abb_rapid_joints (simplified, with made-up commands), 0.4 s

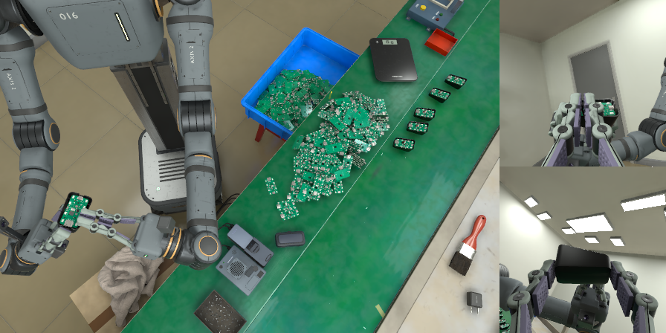R joints 33 4 64 134 -96 -108, 550 -74 488, -15 76 63, 90 -15 40, 66. L joints 51 -5 47 114 -103 95, 568 -26 513, -34 -84 41, -94 30 -16, 2. Torso joints 809. Camera 763 239 1135, -37 7 -93, 17 99 1
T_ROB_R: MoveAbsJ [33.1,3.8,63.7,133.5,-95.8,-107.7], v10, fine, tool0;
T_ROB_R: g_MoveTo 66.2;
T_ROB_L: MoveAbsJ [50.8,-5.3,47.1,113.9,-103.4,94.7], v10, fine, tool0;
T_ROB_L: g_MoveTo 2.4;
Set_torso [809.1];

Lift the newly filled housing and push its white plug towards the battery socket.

T_ROB_R: MoveAbsJ [33.1,3.8,63.6,133.6,-95.9,-107.8], v10, fine, tool0;
T_ROB_R: g_MoveTo 56.0;
T_ROB_L: MoveAbsJ [50.9,-5.1,46.0,114.3,-103.6,93.9], v20, fine, tool0;
T_ROB_L: g_MoveTo 0.0;
